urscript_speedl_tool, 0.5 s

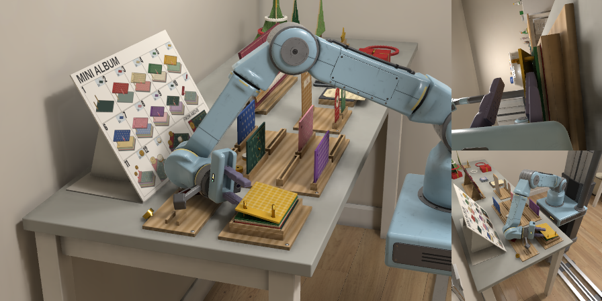R 19 639 1310, 58 6 -81, -10 99 0, 34. Camera 683, -1 38 93, 100 2 0

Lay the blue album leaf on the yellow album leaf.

speedl(in_tool([0.000, -0.112, -0.071, -0.37, 0.00, -0.26]), a=5)
rq_move(135)
